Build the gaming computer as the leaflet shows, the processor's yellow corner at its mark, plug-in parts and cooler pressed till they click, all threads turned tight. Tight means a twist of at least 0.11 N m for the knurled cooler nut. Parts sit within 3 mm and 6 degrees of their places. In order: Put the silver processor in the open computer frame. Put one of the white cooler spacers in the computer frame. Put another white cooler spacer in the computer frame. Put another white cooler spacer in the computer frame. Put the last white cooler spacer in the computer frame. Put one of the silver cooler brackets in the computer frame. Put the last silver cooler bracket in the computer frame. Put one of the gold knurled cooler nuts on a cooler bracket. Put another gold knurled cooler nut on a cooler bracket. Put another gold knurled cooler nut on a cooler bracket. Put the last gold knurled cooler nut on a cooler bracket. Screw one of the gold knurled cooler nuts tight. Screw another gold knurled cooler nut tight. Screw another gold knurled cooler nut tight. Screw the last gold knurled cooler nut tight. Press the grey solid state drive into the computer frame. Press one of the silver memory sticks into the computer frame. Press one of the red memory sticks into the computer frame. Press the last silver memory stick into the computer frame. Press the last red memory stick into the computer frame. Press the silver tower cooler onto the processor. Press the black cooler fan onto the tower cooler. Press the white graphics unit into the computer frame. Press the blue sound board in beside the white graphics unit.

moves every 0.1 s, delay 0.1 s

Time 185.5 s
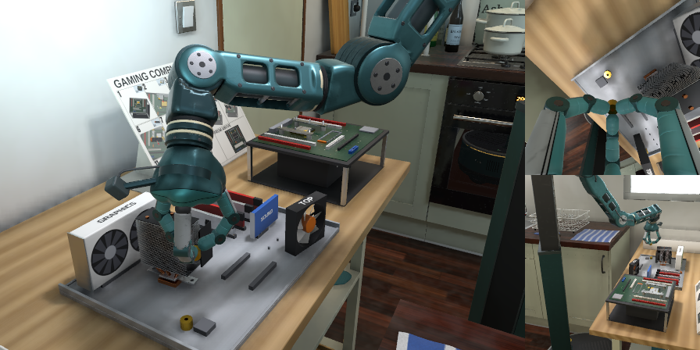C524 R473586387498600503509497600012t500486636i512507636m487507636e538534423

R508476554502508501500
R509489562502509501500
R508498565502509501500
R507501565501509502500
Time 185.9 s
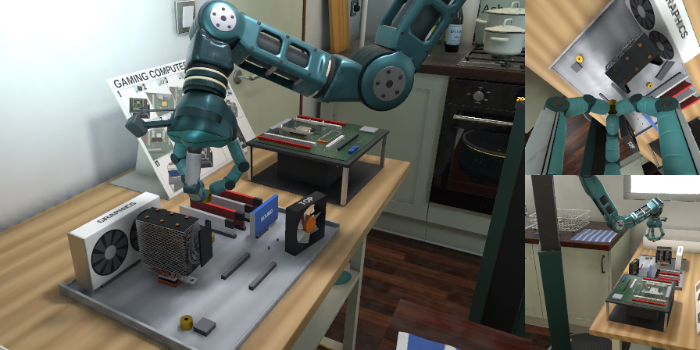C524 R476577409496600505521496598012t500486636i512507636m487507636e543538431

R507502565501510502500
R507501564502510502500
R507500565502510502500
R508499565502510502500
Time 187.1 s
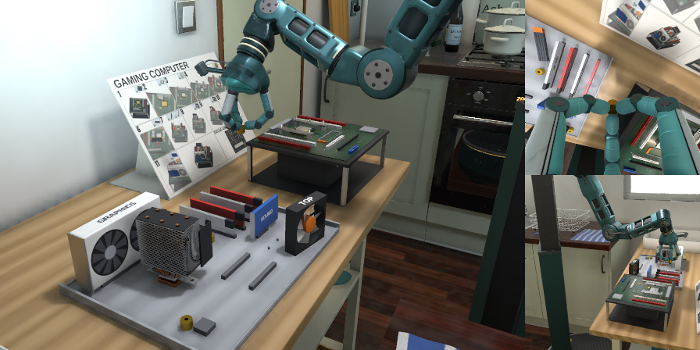C524 R486577490489599511560498580012t500486636i512507636m487507636e554541460

R523503559498506499500t500505497i493495495m507495495
R530502556496505496500t500504498i494496496m506496496
R537500551494504494500i494496496m506496496
R541500545493503493500t500504497m506496495
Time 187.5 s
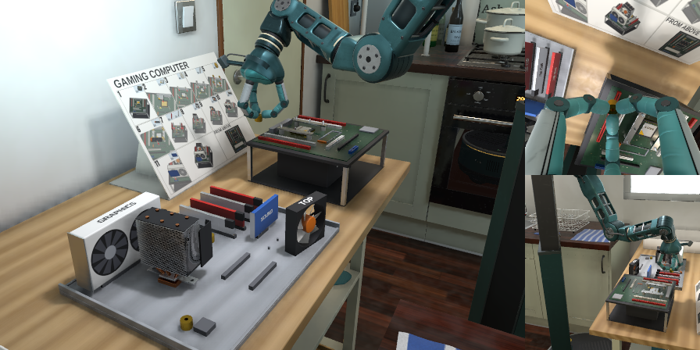C524 R497579514492599507566500575012t500486636i512507636m487507636e555537472

R533508530494502494500m506496495
R521515517497501495500t500505497i493495495m507495495
R509513506499500497500t500505496i492495494m508495494
Rt500504497i494496496m506496496
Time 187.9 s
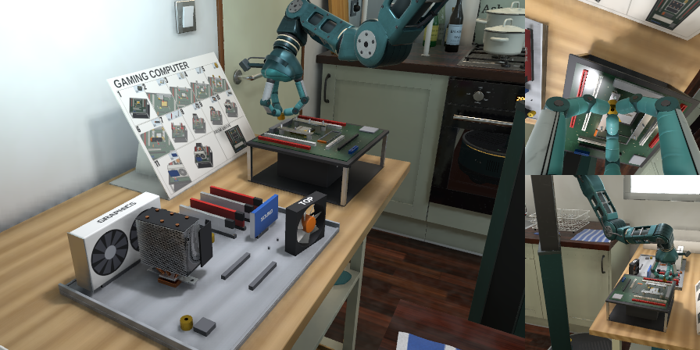C524 R510583526500600500568500574012t500486636i512507636m487507636e557532483

Ri494496496m506496496
Ri494496496m506496496
R500500500i494496496m506496496
R501504501
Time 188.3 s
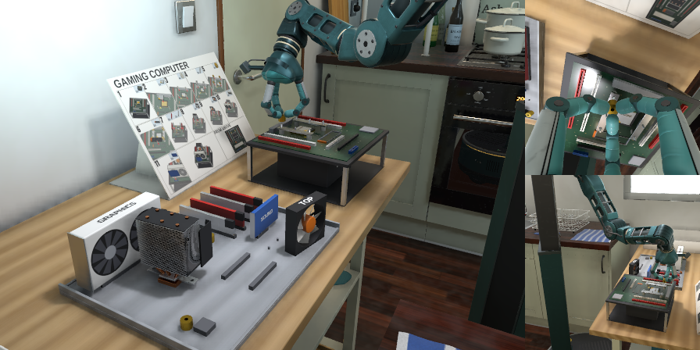C524 R510583525500600500567500574012t500486636i512507636m487507636e557532483

R501508501
R500510500
R500508499
R500506499
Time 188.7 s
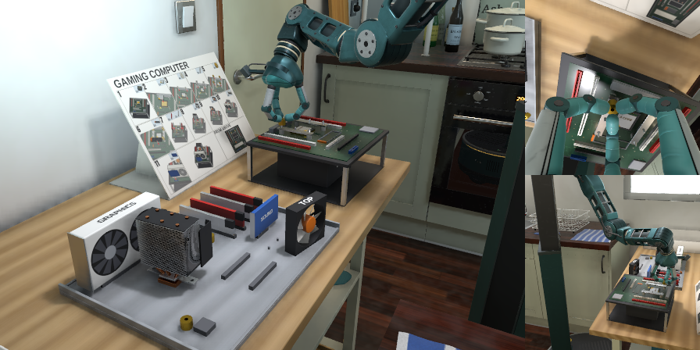C524 R510586526500600500568500574012t500486636i512507636m487507636e557532483

R501503499i493496496m507495495
Rt500505497i492495495m507495495
Ri491494494m508494494
Rt500504497i493496495m506496495
Rt500501499i498498498m502498498
Rt500499500i501500500m499500500
Rt500498500i501501500m499501500
Rt500497500i502501500m498501500
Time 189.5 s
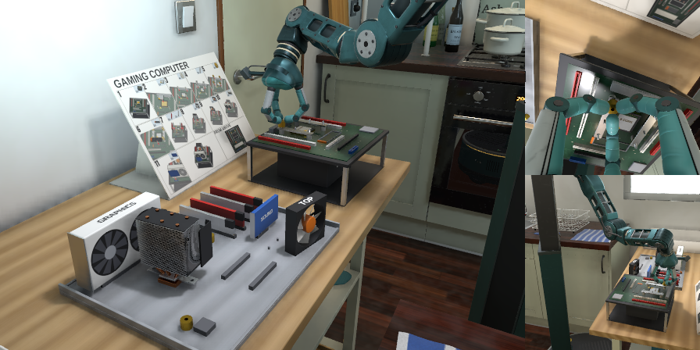C524 R510587526500600500568500574012t500486636i513508636m487507636e557532483

Rt500497500i503501500m497502500
Rt500496500i504503501m496502500
Rt500496500i504503501
hold
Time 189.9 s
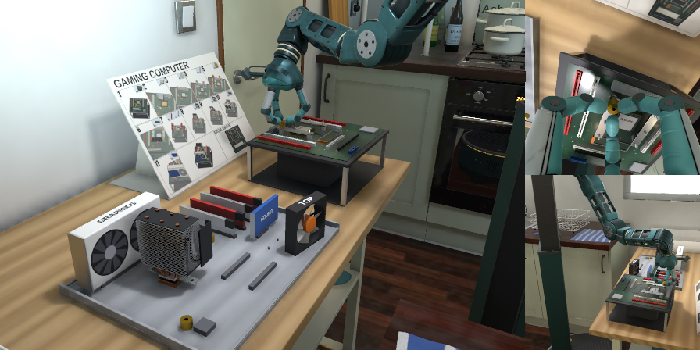C524 R510587526500600500567500574019t500482636i516509636m485509636e557532483

Ri501500500
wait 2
R500499500
R500495500
R500491500
